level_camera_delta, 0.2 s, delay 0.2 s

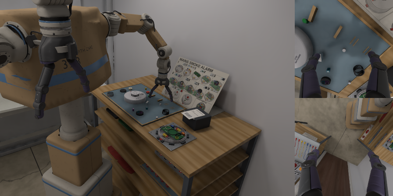R -181 243 463, 0 100 0, 44 0 90, 126, tips 0 -74 146, 0 74 147. L 117 646 1290, 0 100 0, 96 0 -28, 126, tips 0 73 146, 0 -73 147. Base. Camera 707, 2 45 89, 100 -5 0

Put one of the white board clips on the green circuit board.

R500500500i500500500 L500503500500500500469t500484499i500521499 B500500500
